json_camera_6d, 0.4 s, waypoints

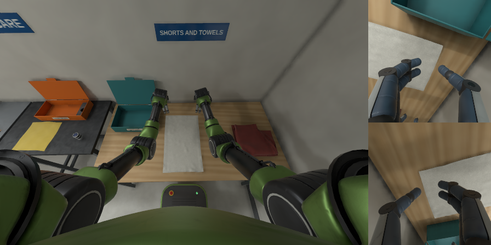R 114 -111 986, -2 54 84, -16 83 -54, 34, tips 0 -26 146, 12 25 147, -12 25 147. L -144 -106 982, 8 54 84, -23 -81 54, 34, tips 0 26 146, 12 -25 147, -12 -25 147. Base. Head 0 58. Camera 937, 0 -53 -85
{"right": {"position": [0.114, -0.111, 0.986], "rotation": [0.988, 0.142, -0.067, -0.156, 0.828, -0.538], "gripper": 0.034, "thumb": [0.000, -0.026, 0.146], "index": [0.012, 0.025, 0.147], "middle": [-0.012, 0.025, 0.147]}, "left": {"position": [-0.144, -0.106, 0.982], "rotation": [-0.969, 0.238, -0.064, -0.234, -0.807, 0.542], "gripper": 0.034, "thumb": [0.000, 0.026, 0.146], "index": [0.012, -0.025, 0.147], "middle": [-0.012, -0.025, 0.147]}, "base": [0.000, 0.000, 0.000], "head": [0.000, 1.013]}

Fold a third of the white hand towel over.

{"right": {"position": [0.110, -0.125, 0.992], "rotation": [0.993, 0.105, -0.062, -0.122, 0.842, -0.525], "gripper": 0.034, "thumb": [0.000, -0.026, 0.146], "index": [0.012, 0.025, 0.146], "middle": [-0.012, 0.025, 0.147]}, "left": {"position": [-0.146, -0.122, 0.989], "rotation": [-0.987, 0.135, -0.086, -0.160, -0.838, 0.521], "gripper": 0.034, "thumb": [0.000, 0.025, 0.146], "index": [0.012, -0.025, 0.147], "middle": [-0.012, -0.025, 0.147]}, "base": [0.000, 0.000, 0.000], "head": [0.000, 1.013]}
